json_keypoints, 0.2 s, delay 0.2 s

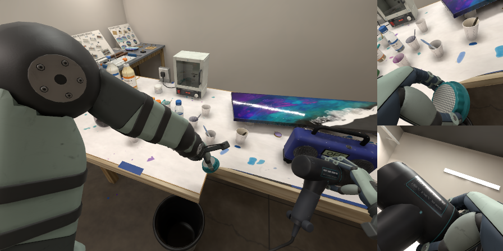R 513 -279 1059, 55 59 -60, 73 0 68, 59, tips 12 5 104, 20 82 106, 3 72 105, -12 68 104. L 486 59 1003, -2 -44 -90, -90 -39 20, 49, tips 14 -12 105, 20 -74 107, 5 -73 105, -9 -36 47. Base. Head 18 40. Camera 135 23 1467, 73 24 -64, 31 -95 0
{"right": {"points": [446.8, -349.5, 1130.6, 483.6, -279.2, 1032.3, 541.8, -279.1, 1086.0], "thumb": [12.1, 5.2, 104.1], "index": [19.6, 82.4, 106.4], "middle": [2.9, 71.6, 104.6], "ring": [-11.9, 68.3, 103.8]}, "left": {"points": [487.7, 112.0, 1110.5, 454.8, 46.1, 1009.7, 517.0, 72.7, 995.6], "thumb": [14.0, -12.0, 104.5], "index": [19.7, -74.0, 107.3], "middle": [5.3, -73.3, 105.2], "ring": [-8.8, -35.5, 46.9]}, "base": [0.0, 0.0, 0.000], "head": [0.312, 0.698]}

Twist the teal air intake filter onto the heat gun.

{"right": {"points": [447.2, -349.7, 1132.6, 488.7, -279.1, 1039.2, 536.2, -279.2, 1082.3], "thumb": [18.3, 56.1, 86.1], "index": [16.4, 58.0, 108.1], "middle": [4.0, 58.6, 102.2], "ring": [-10.7, 59.8, 102.8]}, "left": {"points": [470.4, 90.0, 1132.7, 451.7, -0.5, 1051.6, 496.7, 22.9, 1033.0], "thumb": [14.1, -37.1, 98.5], "index": [19.2, -68.5, 107.6], "middle": [5.1, -52.8, 100.4], "ring": [-8.8, -35.2, 47.6]}, "base": [-0.1, 0.0, 0.000]}
